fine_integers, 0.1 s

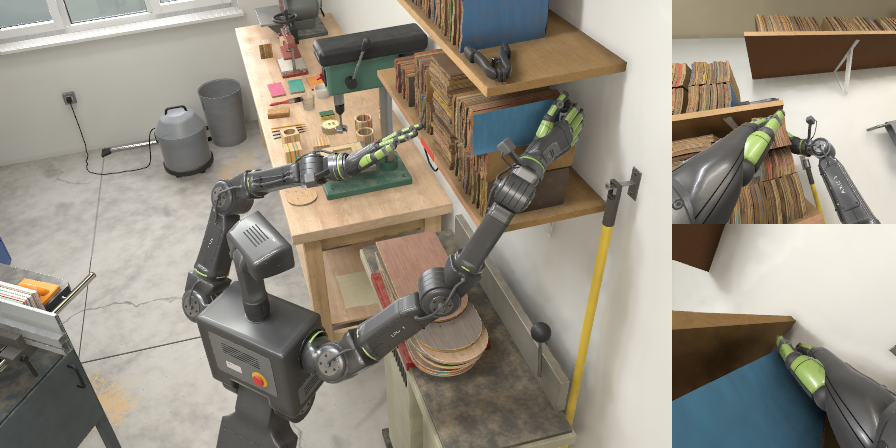R 474 -532 757, 85 51 14, 43 -82 39, 0, tips 64 96 79, 24 80 105, 5 84 111, -13 78 106, -31 69 91. L 253 -309 666, 10 -93 -37, -36 31 -88, 28, tips 56 -104 75, 27 -140 101, 5 -154 102, -17 -144 98, -40 -121 88. Camera -820 -898 1467, 64 47 -60, 54 -84 -9
47449,-53211,75705,-17801,-9039,-22904,0,6408,9581,7945,2375,8004,10465,514,8423,11102,-1342,7822,10560,-3129,6904,9072,25267,-30891,66591,5420,-24334,16883,2826,5556,-10380,7477,2660,-14045,10079,476,-15367,10179,-1739,-14433,9766,-3951,-12068,8813

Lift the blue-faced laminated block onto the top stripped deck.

46964,-52793,75876,-17730,-9203,-22770,0,6476,9618,7962,2278,7640,10375,511,8409,11098,-1351,7888,10591,-3132,6900,9067,25277,-30994,66636,5476,-24340,16893,2830,5566,-10355,7438,2701,-14333,9693,434,-15316,10182,-1731,-14427,9760,-3974,-12307,8498
